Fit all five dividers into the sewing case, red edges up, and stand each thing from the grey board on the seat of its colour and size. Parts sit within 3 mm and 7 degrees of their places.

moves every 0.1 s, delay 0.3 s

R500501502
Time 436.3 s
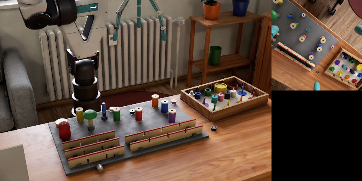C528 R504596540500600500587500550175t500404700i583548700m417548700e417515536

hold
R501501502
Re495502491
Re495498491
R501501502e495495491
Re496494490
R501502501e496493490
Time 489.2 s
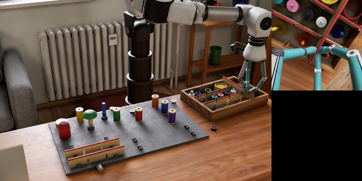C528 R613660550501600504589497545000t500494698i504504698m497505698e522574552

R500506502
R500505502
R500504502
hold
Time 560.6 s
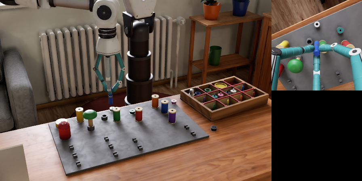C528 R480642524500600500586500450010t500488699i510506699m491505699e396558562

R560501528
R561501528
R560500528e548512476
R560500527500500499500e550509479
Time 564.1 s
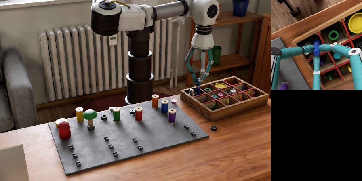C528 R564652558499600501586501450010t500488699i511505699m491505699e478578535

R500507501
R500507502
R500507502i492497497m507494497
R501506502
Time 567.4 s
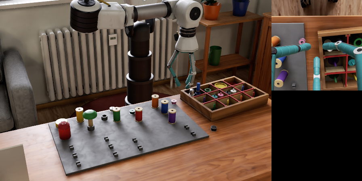C528 R549653552500600500599500487029t500479699i518510699m482510699e460575534

R493514499500491500500
hold
hold
hold
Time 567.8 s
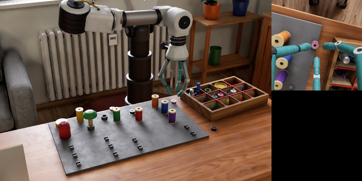C528 R540660549500600500599500514029t500479699i518510699m482510699e452576535

hold
R501509502
R501517502
R500521502
R500518502
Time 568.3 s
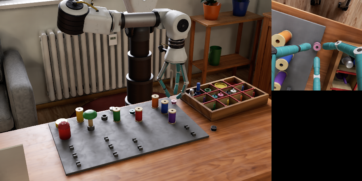C528 R539662548500600500599500517029t500479699i518510699m482510699e451577536

R500512502
hold
hold
hold
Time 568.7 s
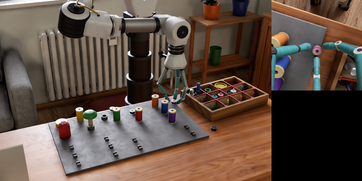C528 R539668549500600500599500517029t500479699i518510699m482510699e451580536

Rt500502500i498499500m501499500
Rt500507500i496498500m506496500
Rt500509500i496498500m508496500
Rt500504500i496498500m503498500
Rt500499500i500499500m499501500
Rt500503499i495497498m505497498
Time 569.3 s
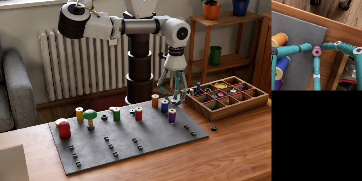C528 R539669549500600500599500517024t500482699i516509699m484509699e451581537

Rt500508497i490494496m511494496
Rm510494497
R501499502
R501491502e494490498
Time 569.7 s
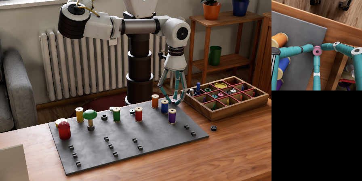C528 R539669549500600500599500517018t500485699i515508699m487508699e451580537

R503480502500499500500t500506499e495486497
R511467502500497500500
R521459504500496500500
R537459506500495501500
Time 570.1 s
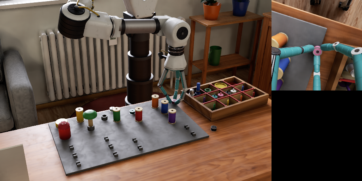C528 R539669549500600500599500517016t500487698i514508699m488507699e451580536

R550466507500495501500
R560476508500494501500
R564484508500494500500
R565491509500495500500e554495504
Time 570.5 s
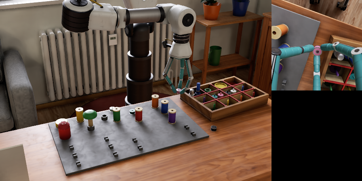C528 R545655549500600500598500521016t500487699i514508699m488507699e457574534

R564497508499495500500
R559508507499495499500
R550519507499495499500
R532526505500496499500t500508497i490494496m510494496
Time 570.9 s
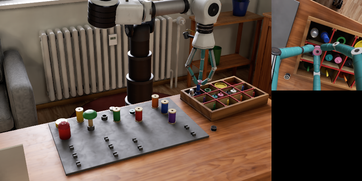C528 R567648551499600500596500528016t500487699i514508699m488507699e479571534

R516524503t500509497i488493496m511493496
R505516501t500507497i490494496m510494496
Rt500506498i491495497m509495497
hold
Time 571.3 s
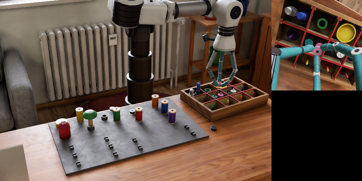C528 R584652553499600500594501533016t500487699i514508699m488507699e497573538

R500501502
hold
hold
R500502502
